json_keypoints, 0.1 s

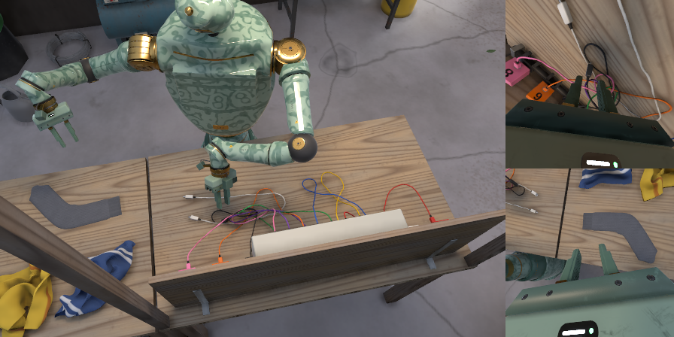R 319 -493 264, 42 30 -86, 57 -82 -1, 34. L 441 33 83, 55 7 -84, -65 66 -37, 28. Base. Camera 989 187 1320, -49 -4 -87, -6 100 -1
{"right": {"points": [268.6, -528.3, 366.5, 303.6, -470.5, 263.7, 334.3, -514.6, 263.5]}, "left": {"points": [375.1, 25.3, 183.2, 425.0, 49.0, 74.1, 456.1, 17.6, 91.9]}, "base": [0.0, 0.0, 0.000]}

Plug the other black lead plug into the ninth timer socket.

{"right": {"points": [268.7, -528.3, 366.4, 303.7, -470.5, 263.7, 334.4, -514.6, 263.4]}, "left": {"points": [379.8, 31.3, 173.7, 430.3, 55.8, 64.9, 461.4, 24.3, 82.7]}, "base": [0.0, -0.1, -0.001]}
